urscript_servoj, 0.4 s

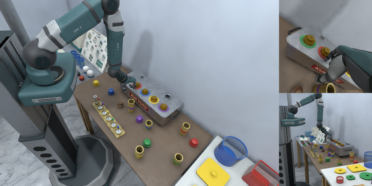R joints -22 56 129 -42 0, 446 172 142, 0 0 -100, 93 38 0, 38, tips 15 8 124, 16 78 125, 7 44 74. Torso joints 823. Camera 330 -589 900, 17 68 -72, 98 -18 6
servoj([-0.3847, 0.9729, 2.2536, -0.7329, -0.0025])
rq_move(155)
set_thumb([0.015, 0.008, 0.124])
set_index([0.016, 0.078, 0.125])
set_middle([0.007, 0.044, 0.074])
set_torso([0.823])

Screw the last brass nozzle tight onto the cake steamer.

servoj([-0.4850, 0.9781, 2.1574, -0.6349, -0.0037])
rq_move(146)
set_index([0.015, 0.085, 0.126])
set_middle([0.007, 0.043, 0.073])
